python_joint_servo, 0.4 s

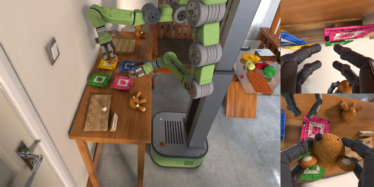R joints -15 14 65 22 144 149 49, 500 21 983, -33 32 -89, 1 94 34, 47, tips 19 -30 146, 18 33 146, -18 32 145, -18 -30 145. L joints -67 -23 2 110 99 76 138, 387 -15 860, 88 -8 -47, 15 98 13, 22, tips 19 19 147, 18 -19 147, -18 -19 146, -18 19 147. Torso joints 759. Base. Camera 301 984 1643, 2 -72 -70, -100 -5 2
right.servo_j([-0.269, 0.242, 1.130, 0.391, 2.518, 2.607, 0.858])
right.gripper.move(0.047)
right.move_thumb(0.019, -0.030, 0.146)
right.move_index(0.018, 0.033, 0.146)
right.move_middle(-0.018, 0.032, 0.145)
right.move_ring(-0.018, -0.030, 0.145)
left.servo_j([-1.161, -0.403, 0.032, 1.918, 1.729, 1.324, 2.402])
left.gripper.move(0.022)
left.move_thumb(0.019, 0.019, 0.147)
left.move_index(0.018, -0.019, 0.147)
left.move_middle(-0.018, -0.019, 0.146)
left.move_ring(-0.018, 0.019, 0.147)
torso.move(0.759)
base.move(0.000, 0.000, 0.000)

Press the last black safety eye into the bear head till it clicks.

right.gripper.move(0.033)
right.move_thumb(0.018, 0.015, 0.118)
right.move_index(0.025, -0.029, 0.106)
right.move_middle(-0.011, -0.029, 0.107)
right.move_ring(-0.011, 0.029, 0.103)
left.servo_j([-1.152, -0.400, 0.029, 1.911, 1.738, 1.308, 2.408])
left.move_index(0.018, -0.019, 0.146)
